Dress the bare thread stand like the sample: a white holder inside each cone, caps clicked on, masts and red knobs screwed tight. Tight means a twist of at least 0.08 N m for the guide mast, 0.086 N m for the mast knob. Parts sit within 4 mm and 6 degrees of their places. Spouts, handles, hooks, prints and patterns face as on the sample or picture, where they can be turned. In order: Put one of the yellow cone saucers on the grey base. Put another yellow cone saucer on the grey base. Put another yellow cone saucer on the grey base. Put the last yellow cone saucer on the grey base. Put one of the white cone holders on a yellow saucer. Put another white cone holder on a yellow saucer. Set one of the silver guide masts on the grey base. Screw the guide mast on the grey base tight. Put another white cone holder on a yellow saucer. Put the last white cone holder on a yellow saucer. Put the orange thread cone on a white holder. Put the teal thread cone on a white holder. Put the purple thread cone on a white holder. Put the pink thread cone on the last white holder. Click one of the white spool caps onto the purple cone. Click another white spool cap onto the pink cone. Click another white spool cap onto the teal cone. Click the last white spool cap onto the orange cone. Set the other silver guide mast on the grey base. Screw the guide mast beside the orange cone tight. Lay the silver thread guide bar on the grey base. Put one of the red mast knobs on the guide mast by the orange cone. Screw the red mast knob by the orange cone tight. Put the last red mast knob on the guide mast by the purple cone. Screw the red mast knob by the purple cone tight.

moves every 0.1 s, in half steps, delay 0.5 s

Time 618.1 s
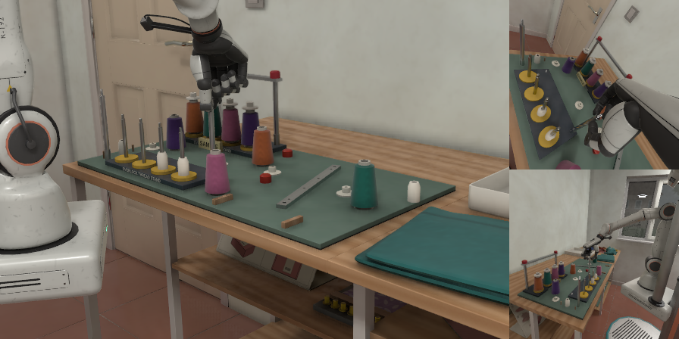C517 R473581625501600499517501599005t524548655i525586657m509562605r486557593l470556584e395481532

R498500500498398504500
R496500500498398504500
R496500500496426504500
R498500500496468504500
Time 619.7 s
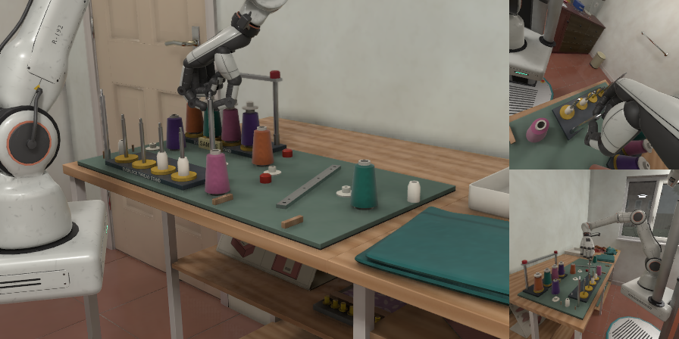C517 R472581626500600499405500532002t524550655i525583657m509562605r486557593l470556584e427491557

R500496496502602496500i501494498m500500495r500500496l501501496
R501494494502596496500r500501496
R501494494504588496500m500500496r500501496l500501497
R500496496504578496500t502507497m500500496r500501496l500501497
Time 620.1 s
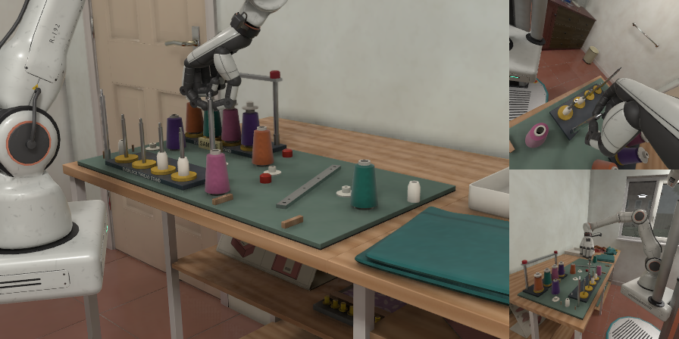C517 R472581626499600498413500549000t524551654i526581655m509562603r486557591l470556582e425489554

R498496496502566496500
R498496496500556496500t502508497i501494497m500501496r499501497l500501497
R498496496500554496500
R498496496500550496500
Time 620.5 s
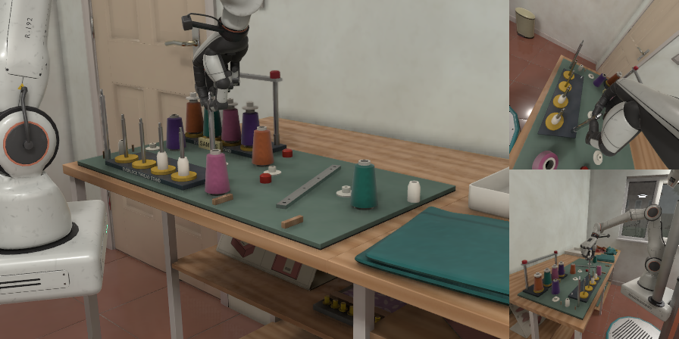C517 R473581625499600498467502594000t524551654i526580655m509561596r486557586l470557577e409483541

R498496498500544496500m500502498r500502499l500501499
R498496498500540498500
R498496498500538498500
R498496498500536498500
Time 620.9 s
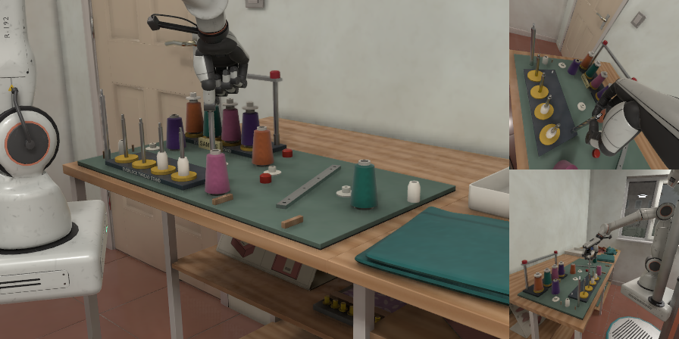C517 R473581624499600499518501598000t524551654i526580656m509562592r486558582l470558574e396481532

R498496498500536498500
R498498498500538498500
R498496498498540498500
R498496498498538498500
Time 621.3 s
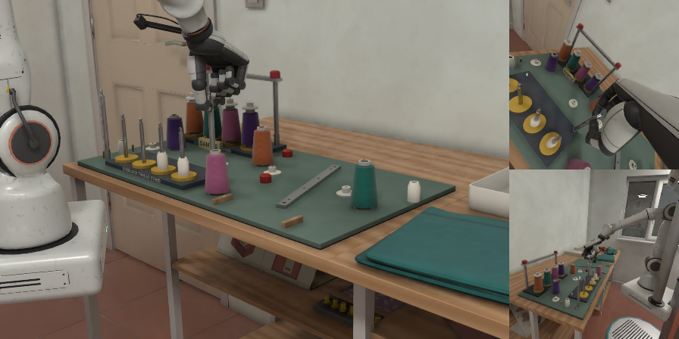C517 R473581624499600499550501587000t524552654i526580656m509564589r486560580l469559572e390481527

R498498498498538498500
R498498498500540498500
R498498498500544498500
R498496498498556500500
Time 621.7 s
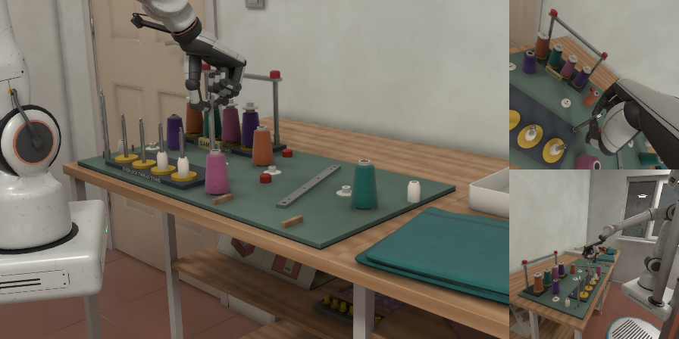C517 R473581624499600500572501569000t524552654i526580656m509564589r486560580l469560572e389481524

R498496498498568500500
R498498500498580498500
R496498500498592500500
R496498500498600500500
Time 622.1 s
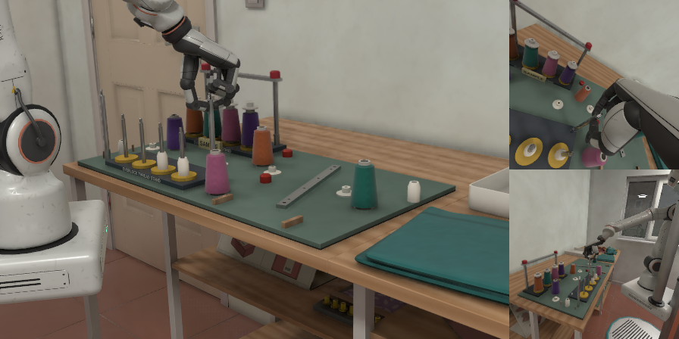C517 R472581624500600500589500545000t524552654i526581656m509564589r486560580l469560572e390481524

R496498500496606500500
R496498500496608502500
R498498502498608502500
R498498502500608502500
